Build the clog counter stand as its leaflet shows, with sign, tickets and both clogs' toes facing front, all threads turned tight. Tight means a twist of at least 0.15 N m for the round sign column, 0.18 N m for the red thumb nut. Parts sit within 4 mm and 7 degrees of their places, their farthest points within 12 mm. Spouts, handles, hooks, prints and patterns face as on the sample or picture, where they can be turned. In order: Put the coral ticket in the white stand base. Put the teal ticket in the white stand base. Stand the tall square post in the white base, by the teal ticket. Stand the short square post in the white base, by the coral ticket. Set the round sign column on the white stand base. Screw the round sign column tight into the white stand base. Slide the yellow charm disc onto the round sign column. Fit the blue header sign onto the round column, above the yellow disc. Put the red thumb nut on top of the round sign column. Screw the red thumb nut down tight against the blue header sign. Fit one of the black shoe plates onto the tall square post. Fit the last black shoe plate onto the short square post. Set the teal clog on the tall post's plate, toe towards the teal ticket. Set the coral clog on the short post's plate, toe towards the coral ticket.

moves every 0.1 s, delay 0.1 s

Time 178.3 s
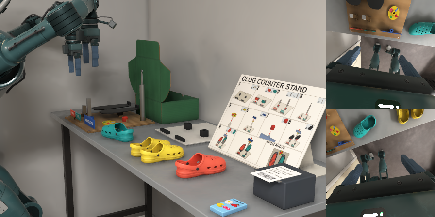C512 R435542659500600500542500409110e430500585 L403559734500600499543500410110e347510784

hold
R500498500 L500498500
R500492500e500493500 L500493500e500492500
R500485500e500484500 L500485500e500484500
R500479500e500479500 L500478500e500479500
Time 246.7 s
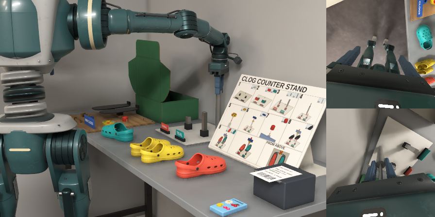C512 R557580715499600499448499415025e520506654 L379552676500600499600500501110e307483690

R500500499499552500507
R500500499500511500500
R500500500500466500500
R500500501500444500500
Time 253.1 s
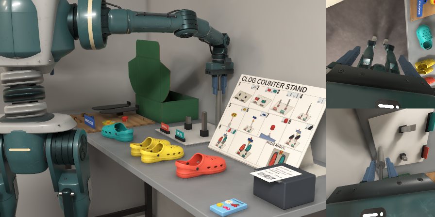C512 R557580715500600499411499453032e520506654 L379552676500600499600500501110e307483690

R500500499500444500500
R500500500500439500500
R500500500501439500500
R500500500501439500500
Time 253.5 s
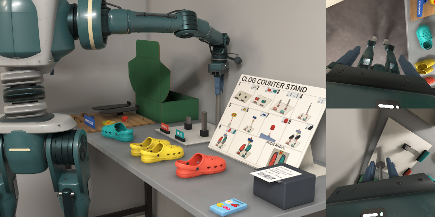C512 R557580715500600499472499404032e520506654 L379552676500600499600500501110e307483690

R500500500500440500500
R500500500500448500490
R500501500500489500500e500498502
R500500500500534500500
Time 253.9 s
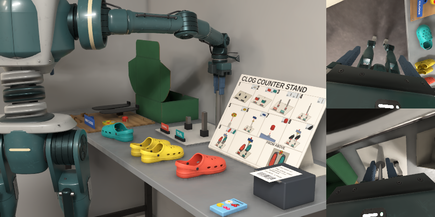C512 R557580715500600499546499411025e520507653 L379552676500600499600500501110e307483690

R500500500499556500500
R500500500499560500500
R500500499499561500500
R500500499500558500500
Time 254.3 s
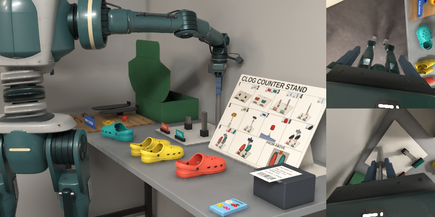C512 R557580715500600499469499405025e520506654 L379552676500600499600500501110e307483690

R500500499500544500500
R500500500499529500500
R500500500499522500500
R500500499500520500500
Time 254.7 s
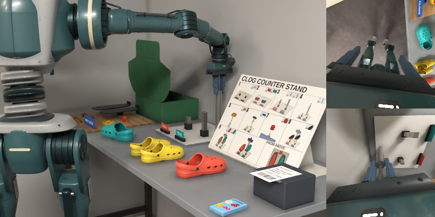C512 R557580715500600499421499439025e520506654 L379552676500600499600500501110e307483690

R500500499500520500500
R500500500500515500507
R500500500500487500500e500498503
R500500500500457500500
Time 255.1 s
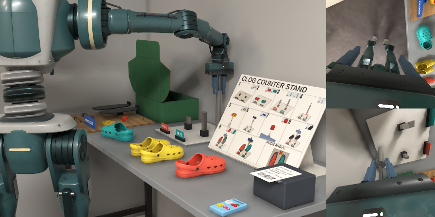C512 R557580715500600499410500457031e520506653 L379552676500600499600500501110e307483690

R500500500500442500500
R500500500500439500500
R500500500500439500500
R500500500500440500500
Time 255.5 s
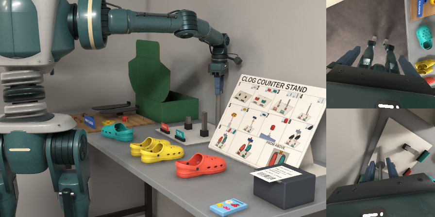C512 R557580715500600499472499404032e520506654 L379552676500600499600500501110e307483690

R500500500500440500500
R500500500500447500491
R500500500500489500500e500497501
R500500500500534501500
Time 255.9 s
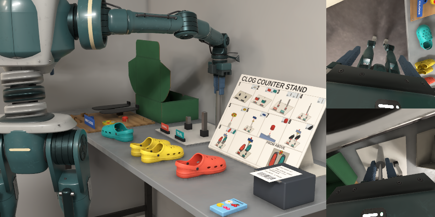C512 R557580715500600499546499411025e520507653 L379552676500600499600500501110e307483690

R500500500500556500500
R500500500500558500500
R500500499500544500500
R500500500500529500500
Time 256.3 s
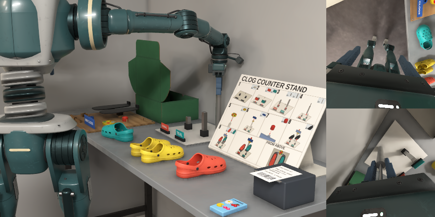C512 R557580715500600499473499404025e520506654 L379552676500600499600500501110e307483690

R500500500499522500500
R500500500499520500500
R500500500500520500500
R500500500500523500500
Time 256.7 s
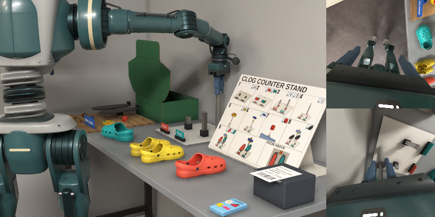C512 R557580715500600499443499418025e520506654 L379552676500600499600500501110e307483690

R500500500500536500500
R500500500500543500507
R500500500500509500500
R500500500500466500500e500498503
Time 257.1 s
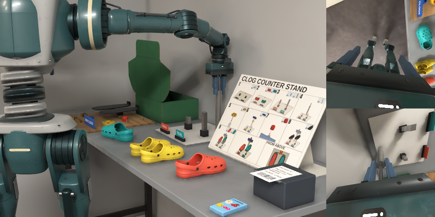C512 R557580715500600499411500454030e520506654 L379552676500600499600500501110e307483690

R500500500500444500500
R500500500500440500500
R500500500500439500500
R500500500501439500500
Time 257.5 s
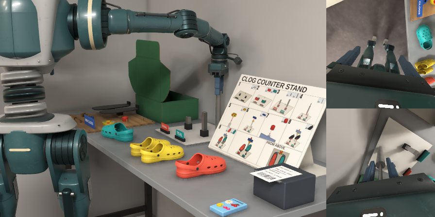C512 R557580715500600499471499404032e520506654 L379552676500600499600500501110e307483690

R500500499501439500500
R500500500500443500500
R500500500500464500500
hold
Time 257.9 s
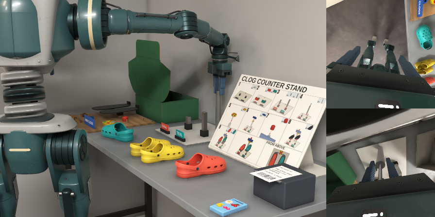C512 R557580715500600499552499415032e520507653 L379552676500600499600500501110e307483690

hold
hold
R501500500499520500490
R501500500499540500500
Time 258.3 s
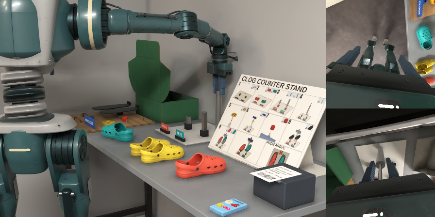C512 R557580715500600499553499415031e520507653 L379552676500600499600500501110e307483690

R500500501500548500500e500497503
R501500500500546500500
R501500500500535500500
R501500500500524500500
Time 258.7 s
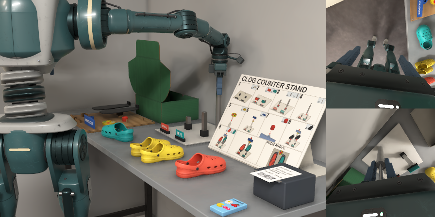C512 R557580715499600499490499401025e519506654 L379552676500600499600500501110e307483690

R501500500500518500500
R501500500500516500500
R501500500500515500500
R501500500500518500500
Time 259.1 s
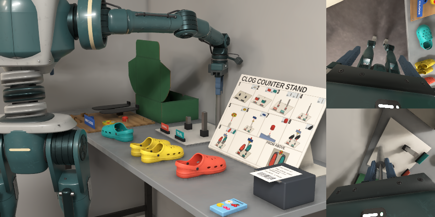C512 R557580715499600499464499407025e519506654 L379552676500600499600500501110e307483690

R501500500499529500500
R501500500499541500500
R501500500499547500500
R501500500499541500507
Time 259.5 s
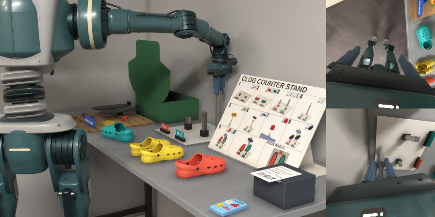C512 R557580715499600499424499434025e519506654 L379552676500600499600500501110e307483690

R501500500500504500500
R500501500500464500500
R500500500500443500500e499498501
R500500500500439500500
